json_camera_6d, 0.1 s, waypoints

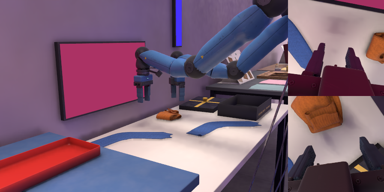R 191 7 1540, 3 98 18, -31 -16 94, 94. L -1 16 1362, 2 98 19, 62 -16 77, 45. Base. Camera 403, -3 -98 -18
{"right": {"position": [0.191, 0.007, 1.540], "rotation": [-0.950, 0.088, -0.300, -0.311, -0.164, 0.936], "gripper": 0.094}, "left": {"position": [-0.001, 0.016, 1.362], "rotation": [-0.785, -0.096, 0.612, 0.619, -0.160, 0.769], "gripper": 0.045}, "base": [0.000, 0.000, 0.000]}

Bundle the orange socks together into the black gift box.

{"right": {"position": [0.176, 0.016, 1.518], "rotation": [-0.902, 0.104, -0.420, -0.432, -0.152, 0.889], "gripper": 0.094}, "left": {"position": [-0.006, 0.015, 1.357], "rotation": [-0.787, -0.094, 0.610, 0.616, -0.159, 0.771], "gripper": 0.045}, "base": [0.000, 0.000, 0.000]}
